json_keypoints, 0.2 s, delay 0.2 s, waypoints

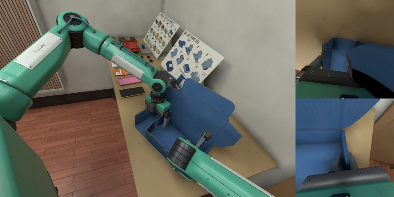R 564 -134 25, 59 -23 -77, -1 -96 28, 25. L 576 128 36, -1 -8 -100, -1 -100 8, 110. Base. Camera 211 -136 573, 54 49 -68, 73 -68 8
{"right": {"points": [493.0, -106.9, 117.3, 564.4, -112.4, 18.4, 564.1, -155.8, 31.0]}, "left": {"points": [578.0, 137.3, 155.3, 575.3, 63.3, 40.8, 577.2, 192.6, 30.6]}, "base": [0.0, 0.0, 0.000]}

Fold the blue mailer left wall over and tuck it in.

{"right": {"points": [493.2, -106.1, 98.9, 566.9, -115.0, 2.4, 566.2, -154.6, 14.5]}, "left": {"points": [578.8, 130.8, 132.2, 576.0, 57.9, 16.9, 578.7, 187.4, 8.1]}, "base": [0.0, -0.2, 0.000]}
